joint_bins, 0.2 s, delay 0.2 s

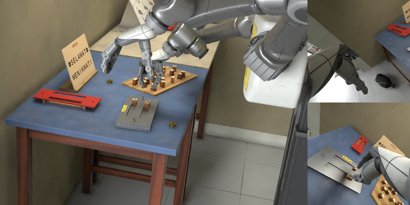R joints 50 41 -66 144 27 -108 90, 479 -79 108, 0 0 -100, 100 7 0, 12, tips 15 31 134, 16 71 136, 6 47 79, -11 44 71. L joints 33 133 -28 144 93 -40 54, 445 400 333, 0 0 -100, -100 0 0, 104, tips 9 10 133, 25 -112 135, 6 -113 135, -11 -113 131. Torso joints 683. Base. Camera 152 1683 815, 15 -90 -40, -97 -21 9

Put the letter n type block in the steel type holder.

128 130 129 126 126 135 125 29 128 128 128 129 128 128 128 128 128 128 128 128 128 128 128 128 128 128 128 255 128 128 128 128 128 128 128 128 128 128 128 128 128 128 128 128
